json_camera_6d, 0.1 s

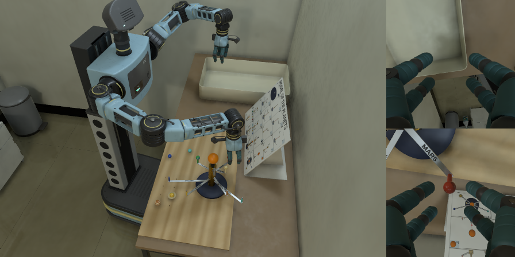R 173 122 1342, 9 70 71, 0 -71 70, 37, tips 19 -27 131, 19 26 131, -19 26 131, -19 -26 131. L 143 -373 1638, 0 70 71, -34 67 -66, 43, tips 19 30 131, 19 -29 131, -19 -29 131, -19 29 131. Base. Camera 1175, 0 -70 -71
{"right": {"position": [0.173, 0.122, 1.342], "rotation": [-0.996, 0.065, 0.065, 0.000, -0.709, 0.705], "gripper": 0.037, "thumb": [0.019, -0.027, 0.131], "index": [0.019, 0.026, 0.131], "middle": [-0.019, 0.026, 0.131], "ring": [-0.019, -0.026, 0.131]}, "left": {"position": [0.143, -0.373, 1.638], "rotation": [0.940, 0.243, -0.240, -0.341, 0.668, -0.661], "gripper": 0.043, "thumb": [0.019, 0.030, 0.131], "index": [0.019, -0.029, 0.131], "middle": [-0.019, -0.029, 0.131], "ring": [-0.019, 0.029, 0.131]}, "base": [0.000, 0.000, 0.000]}

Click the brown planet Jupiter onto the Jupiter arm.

{"right": {"position": [0.169, 0.104, 1.325], "rotation": [-0.995, 0.061, 0.074, 0.009, -0.714, 0.700], "gripper": 0.037, "thumb": [0.019, -0.027, 0.131], "index": [0.019, 0.026, 0.131], "middle": [-0.019, 0.026, 0.131], "ring": [-0.019, -0.026, 0.131]}, "left": {"position": [0.142, -0.373, 1.638], "rotation": [0.940, 0.242, -0.240, -0.341, 0.669, -0.661], "gripper": 0.043, "thumb": [0.019, 0.030, 0.131], "index": [0.019, -0.029, 0.132], "middle": [-0.019, -0.029, 0.132], "ring": [-0.019, 0.029, 0.132]}, "base": [0.000, 0.000, 0.000]}
